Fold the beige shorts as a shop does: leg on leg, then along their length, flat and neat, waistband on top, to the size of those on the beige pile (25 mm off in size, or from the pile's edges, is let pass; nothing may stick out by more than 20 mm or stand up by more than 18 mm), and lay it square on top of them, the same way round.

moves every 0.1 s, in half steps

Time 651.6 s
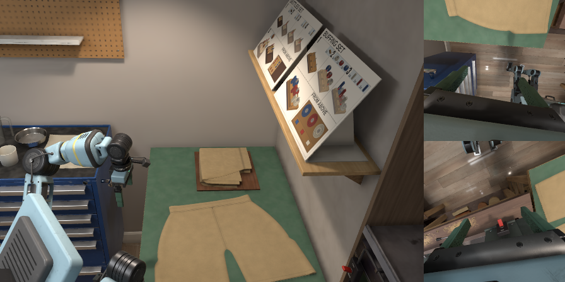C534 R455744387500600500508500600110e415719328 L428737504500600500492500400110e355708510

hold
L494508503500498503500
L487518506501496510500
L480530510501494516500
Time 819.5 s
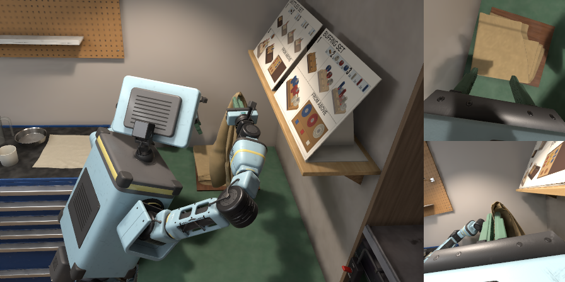C534 R529668573484483597599500516005e525691445 L493760659537593506513501401070e401736662

hold
hold
hold
hold
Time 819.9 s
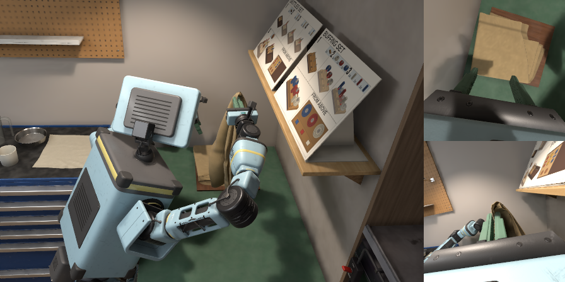C534 R529668573484483597599500516005e525691445 L493760659537593506513501401070e401736662

hold
hold
hold
L504504499
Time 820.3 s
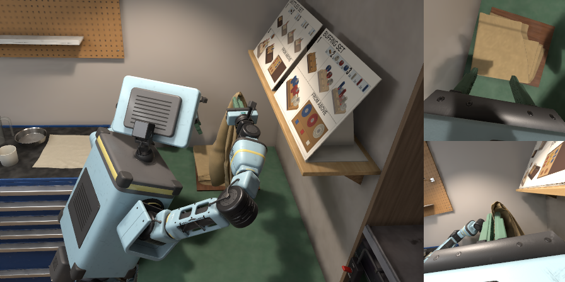C534 R529668573484483597599500516005e525691445 L493760659537593506513501401070e401736662

L510510496
L517516495500500503500
L523520495500498503500
L529526496
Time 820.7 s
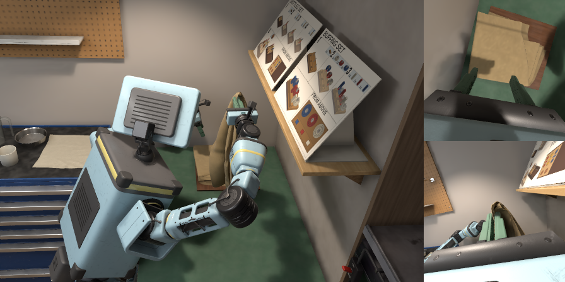C534 R529668573484483597599500516005e525691445 L497764658536593506514501401070e405737662

L531532493499498501500
L536538492498498504500
L539542492498496504500e536504497
L539544492498496504500
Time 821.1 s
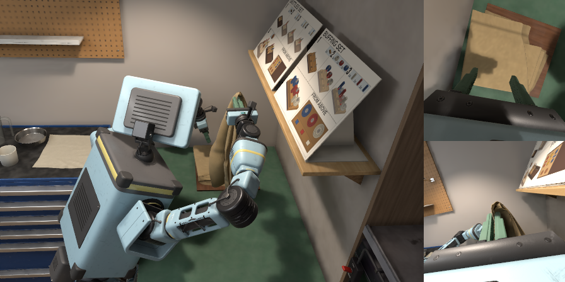C534 R529668573484483597599500516005e525691445 L505773656533594506516501401070e412738661

L534546493500496503500
L533548492498496504500
L531548493498496504500
L530548494498496504500
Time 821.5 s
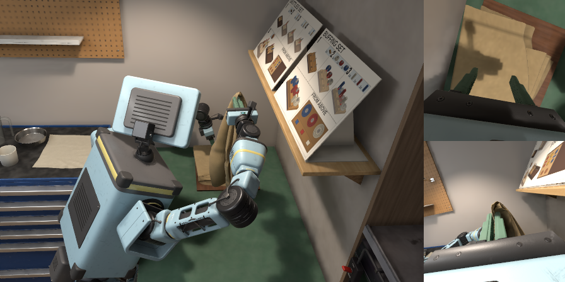C534 R529668573484483597599500516005e524691445 L512783655530595506519500402070e420741660

L527548494498496504500
L523546495500496503500
L519542497500498503500
L514538498
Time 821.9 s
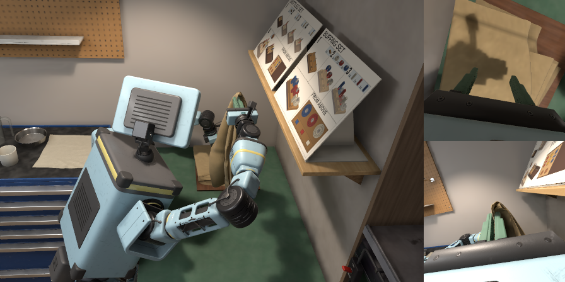C534 R529668573484483597599500516005e524691445 L517793654527596506521500402070e426745658

L511534498
L509530498
L507524499
L504520499
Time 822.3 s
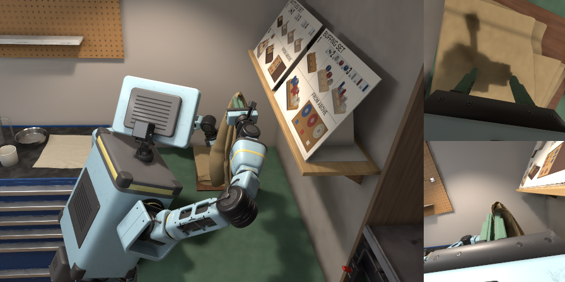C534 R529668573484483597599500516005e524691445 L519799653527596506521500402070e428748657

L504516499e504500499
L501512499
L500508500
L500508500
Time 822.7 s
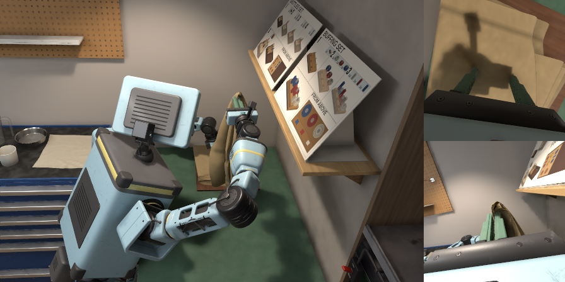C534 R528668573484483597599500516005e525691445 L519801653527596506521500402070e428748657

L501508501
L501508501
hold
hold
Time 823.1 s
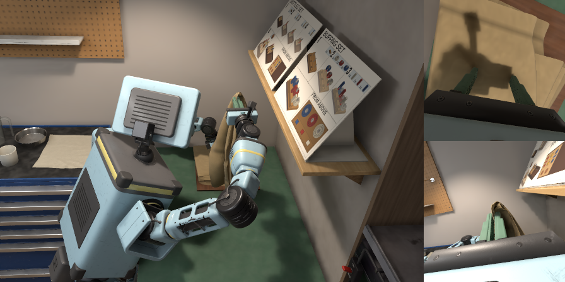C534 R528668573484483597599500516005e525691445 L519802653527596505521500402070e428749657

hold
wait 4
L503504500
L503504497
L506504495
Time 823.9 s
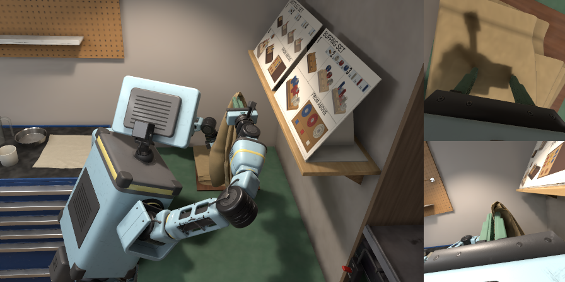C534 R528668573484483597599500516005e525691445 L519802653527596506521500402070e429749657

L510506491
L512506489
L512506489500502500500
L515504489
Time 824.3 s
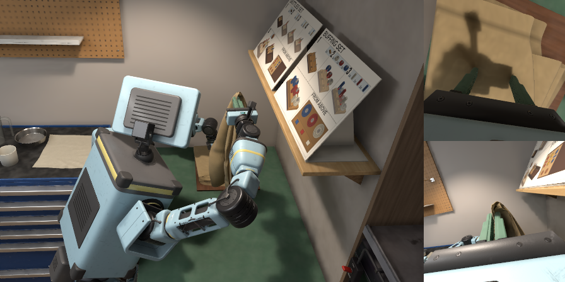C534 R528668573484483597599500516005e525691445 L521802651527596505520500402069e430749656

L515504487
L513504485501500499500
L513504485
L513504485500502500500
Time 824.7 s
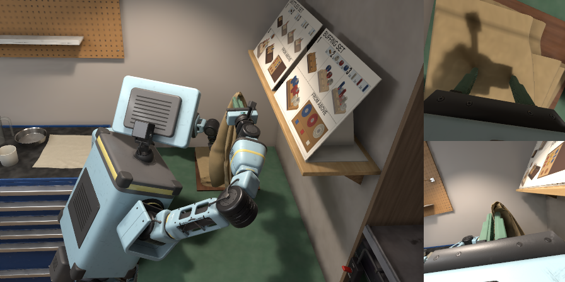C534 R528668573484483597599500516005e525691445 L524802649527596505520500402069e433749656

L515504487
L513504488
L512504486
L511504488501502499500
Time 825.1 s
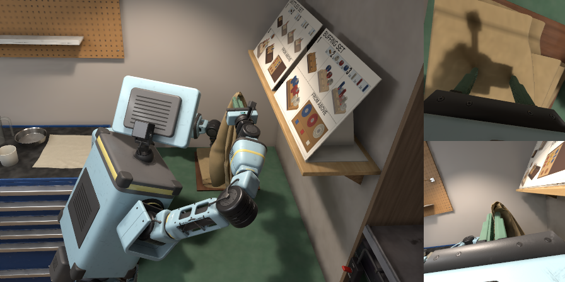C534 R528668573484483597599500516005e525691445 L526802647527596505519500402069e435750654

L509504489
L509504492
L507504493
hold
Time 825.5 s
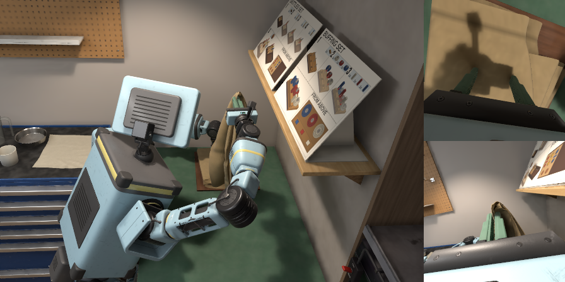C534 R528668573484483597599500516005e524691445 L527802645528596505518500402070e437750654

hold
hold
hold
hold
hold
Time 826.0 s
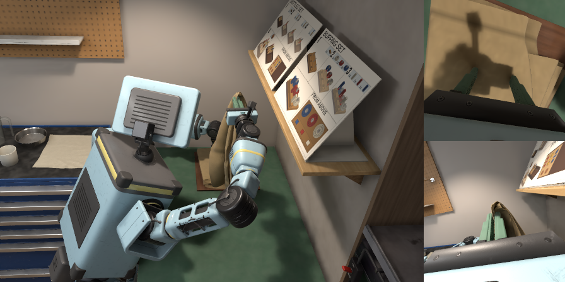C534 R528668573484483597599500516005e525691445 L527802645528596505518500402070e437750654

R501500499503504497500 L503498500
R503500500502506496500 L501490499500498500500
R503500500500508494500 L500484497496494501500
R500498500500508492500 L499480496489490502500
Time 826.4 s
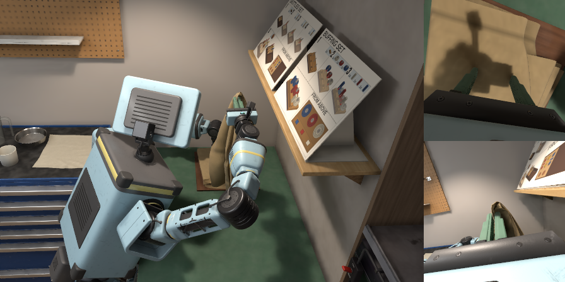C534 R529668573487483598599497512005e525692444 L528800644527596504520499402070e437749654

R500500500500510492500 L497480494486488502500
R503500500502510493500 L496480493484486503500
R501500499502510493500 L496480493484486503500
R500502500500510492500 L498478491483486505520e503488500
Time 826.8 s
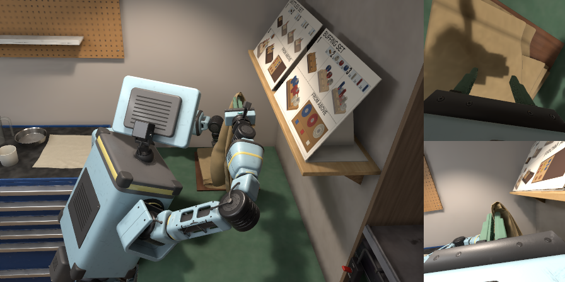C534 R529669573494483598600492505005e526694444 L527796643525597495529488405070e438748654

R500500500498512491500 L496478490483484505500
R503498500498512491500 L496476490481484503500
R501498501496512490500 L498474489479482503500
R501502501495514491500 L496474490477480505500
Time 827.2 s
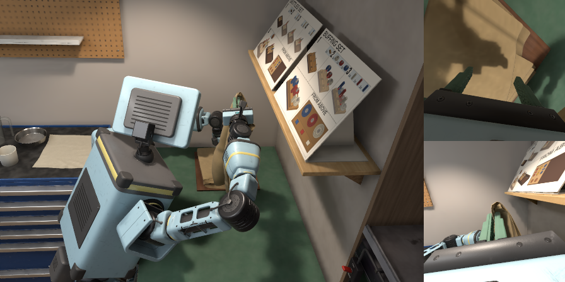C534 R530669573501485599599485496005e526694443 L526790641523596484542476412090e438746654

R501502501495514491500 L498472489477480505500
R501500499493512490500 L496472487478480506500
R501500499492512491500e485478498 L496470487477480505500
R501498499492512491500e489484499 L496468487476480503500
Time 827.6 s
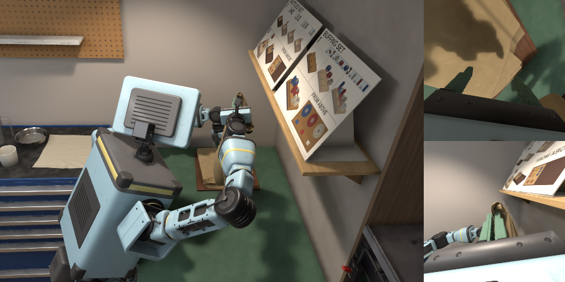C534 R530669573510490599597479488005e523690443 L526784638523593472555463425090e438746654

R503500500489512491500e493490504 L496468487474478504500
R504502502488512489500e494492505 L497470484474478507500
R503500500486512491500e497494506 L497466484473478506500
R501500499486510491500e498494507 L497466484474478504500
